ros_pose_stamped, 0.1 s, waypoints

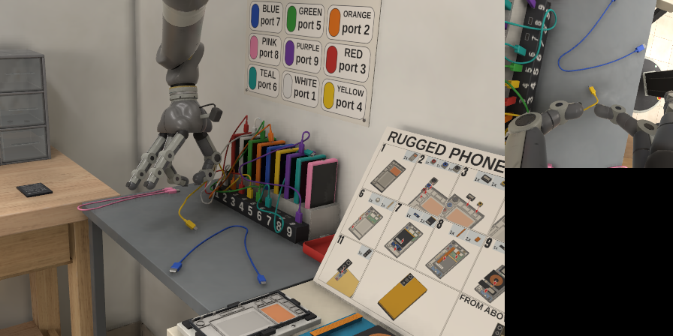R 616 -77 91, -15 -25 -96, -98 19 11, 16, tips 0 -21 157, 30 125 157, 0 19 160, -30 125 157. Base. Camera -263 -810 473, 80 53 -29, 56 -83 4
pose: {position: {x: 0.6162, y: -0.0768, z: 0.0910}, orientation: {x: 0.636, y: -0.758, z: 0.046, w: 0.141}}
gripper: {position: 0.0162}
thumb: {thumb_x: 0.0000, thumb_y: -0.0210, thumb_z: 0.1575}
index: {index_x: 0.0303, index_y: 0.1245, index_z: 0.1568}
middle: {middle_x: 0.0000, middle_y: 0.0185, middle_z: 0.1598}
ring: {ring_x: -0.0303, ring_y: 0.1248, ring_z: 0.1569}
base: {forward: 0.0000, left: 0.0000, turn_left: 0.000}

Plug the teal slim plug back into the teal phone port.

pose: {position: {x: 0.6175, y: -0.0960, z: 0.1209}, orientation: {x: 0.737, y: -0.639, z: 0.125, w: 0.182}}
gripper: {position: 0.0168}
thumb: {thumb_x: 0.0000, thumb_y: -0.0216, thumb_z: 0.1575}
index: {index_x: 0.0303, index_y: 0.1252, index_z: 0.1573}
middle: {middle_x: 0.0000, middle_y: 0.0194, middle_z: 0.1597}
ring: {ring_x: -0.0303, ring_y: 0.1245, ring_z: 0.1572}
base: {forward: 0.0000, left: 0.0000, turn_left: 0.001}
